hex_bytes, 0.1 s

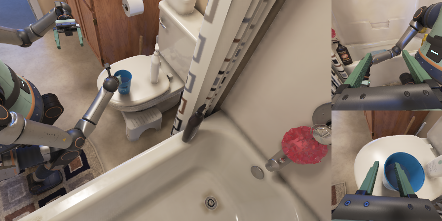R -183 891 778, -6 63 78, 98 -13 18, 40. L -338 620 706, 34 7 -94, -94 -2 -34, 80. Camera 998, 10 84 54, 99 -12 0

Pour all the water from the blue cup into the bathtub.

7FF804805800800800800800800800800800800000
